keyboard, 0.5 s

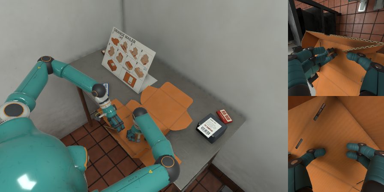R -6 969 546, -1 100 1, -100 -1 5, 47, tips 0 -33 130, 12 32 131, -12 32 131. L -122 893 560, 38 81 -44, -53 58 62, 48, tips 0 33 130, 12 -32 131, -12 -32 131. Base. Camera 972, 1 74 67, 100 -2 0

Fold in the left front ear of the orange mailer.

R> z5 L> d7 r54 w23 x1 thumb 0 0 1
